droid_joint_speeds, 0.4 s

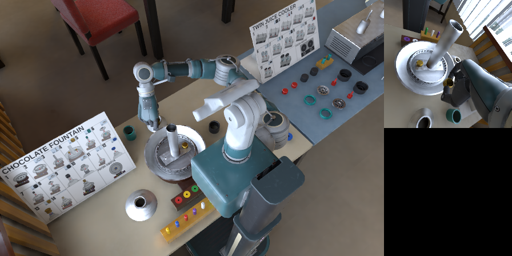R joints 78 18 -75 87 115 -95 -72, 429 65 183, -4 -6 -100, -83 56 0, 11, tips 17 29 107, 18 64 108, 6 45 62, -10 43 56, -22 42 51. Torso joints 607. Base. Camera -191 303 1222, 43 -28 -86, -59 -81 -3

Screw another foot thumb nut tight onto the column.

[-0.10, -0.36, -0.20, 0.11, -0.06, 0.00, -0.22, 1.00, 0.000, 0.000, 0.000, 0.000, 0.000, 0.000, 0.000, 0.000, 0.000, 0.000, 0.000, 0.000, 0.000, 0.000, 0.000, -0.003, 0.000, 0.000, 0.000]
